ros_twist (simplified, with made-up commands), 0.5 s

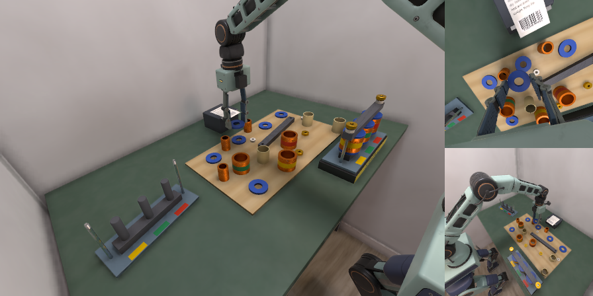R 650 -50 921, 0 0 -100, -12 -99 1, 56. Base. Camera 148 409 1276, 65 -50 -57, -65 -75 -9

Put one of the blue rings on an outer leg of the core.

twist: {linear: {x: 0.000, y: 0.000, z: 0.001}, angular: {x: 0.01, y: -0.01, z: 0.00}}
gripper: {position: 0.050}
cmd_vel: {linear: {x: 0.064, y: 0.043}, angular: {z: 0.070}}
